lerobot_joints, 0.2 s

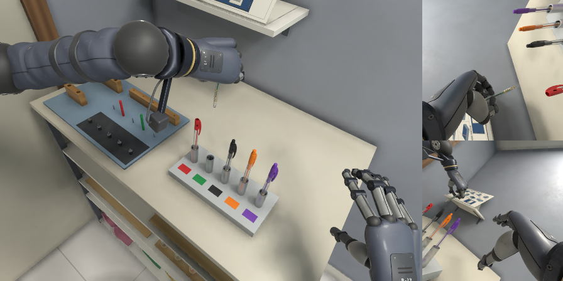R joints 11 61 -39 94 26 38 30, 542 -253 181, 67 60 -43, 32 29 90, 96, tips 15 -12 123, 21 106 124, 4 106 125, -13 107 122, -28 104 102. L joints 52 26 -60 113 5 -75 -8, 609 69 266, 72 42 -55, -53 84 -5, 0, tips 17 -36 106, 19 -53 108, 7 -44 64, -10 -42 58, -22 -41 52. Torso joints 817. Base. Camera 214 -182 553, 58 38 -72, 61 -79 8
{"right_j1.pos": 11.0, "right_j2.pos": 60.8, "right_j3.pos": -39.0, "right_j4.pos": 93.8, "right_j5.pos": 25.9, "right_j6.pos": 37.7, "right_j7.pos": 29.8, "right_grip.pos": 100, "right_thumb_x.pos": 15.0, "right_thumb_y.pos": -12.1, "right_thumb_z.pos": 123.1, "right_index_x.pos": 21.1, "right_index_y.pos": 105.7, "right_index_z.pos": 124.2, "right_middle_x.pos": 4.0, "right_middle_y.pos": 106.4, "right_middle_z.pos": 125.3, "right_ring_x.pos": -12.5, "right_ring_y.pos": 106.7, "right_ring_z.pos": 121.6, "right_little_x.pos": -28.2, "right_little_y.pos": 104.4, "right_little_z.pos": 102.2, "left_j1.pos": 52.0, "left_j2.pos": 26.0, "left_j3.pos": -60.2, "left_j4.pos": 113.1, "left_j5.pos": 5.1, "left_j6.pos": -75.2, "left_j7.pos": -7.6, "left_grip.pos": 0, "left_thumb_x.pos": 17.1, "left_thumb_y.pos": -36.1, "left_thumb_z.pos": 105.7, "left_index_x.pos": 18.8, "left_index_y.pos": -53.5, "left_index_z.pos": 108.1, "left_middle_x.pos": 6.7, "left_middle_y.pos": -44.1, "left_middle_z.pos": 64.3, "left_ring_x.pos": -9.7, "left_ring_y.pos": -41.9, "left_ring_z.pos": 57.6, "left_little_x.pos": -21.8, "left_little_y.pos": -40.9, "left_little_z.pos": 51.9, "t1.pos": 816.7, "forward.pos": 0.0, "left.pos": 0.0, "turn_left.pos": 0.0}

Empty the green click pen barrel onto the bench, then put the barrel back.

{"right_j1.pos": 11.0, "right_j2.pos": 60.8, "right_j3.pos": -39.0, "right_j4.pos": 93.7, "right_j5.pos": 25.9, "right_j6.pos": 37.7, "right_j7.pos": 29.8, "right_grip.pos": 100, "right_thumb_x.pos": 14.9, "right_thumb_y.pos": -12.0, "right_thumb_z.pos": 123.1, "right_index_x.pos": 21.1, "right_index_y.pos": 105.6, "right_index_z.pos": 124.3, "right_middle_x.pos": 3.9, "right_middle_y.pos": 106.3, "right_middle_z.pos": 125.3, "right_ring_x.pos": -12.6, "right_ring_y.pos": 106.7, "right_ring_z.pos": 121.6, "right_little_x.pos": -28.2, "right_little_y.pos": 104.3, "right_little_z.pos": 102.2, "left_j1.pos": 53.7, "left_j2.pos": 22.8, "left_j3.pos": -57.2, "left_j4.pos": 107.9, "left_j5.pos": 9.2, "left_j6.pos": -80.6, "left_j7.pos": -5.8, "left_grip.pos": 0, "left_thumb_x.pos": 17.8, "left_thumb_y.pos": -39.8, "left_thumb_z.pos": 104.1, "left_index_x.pos": 19.3, "left_index_y.pos": -49.6, "left_index_z.pos": 105.9, "left_middle_x.pos": 6.6, "left_middle_y.pos": -44.1, "left_middle_z.pos": 64.2, "left_ring_x.pos": -9.9, "left_ring_y.pos": -41.3, "left_ring_z.pos": 58.3, "left_little_x.pos": -21.3, "left_little_y.pos": -40.9, "left_little_z.pos": 52.7, "t1.pos": 816.7, "forward.pos": 0.1, "left.pos": 0.0, "turn_left.pos": 0.0}
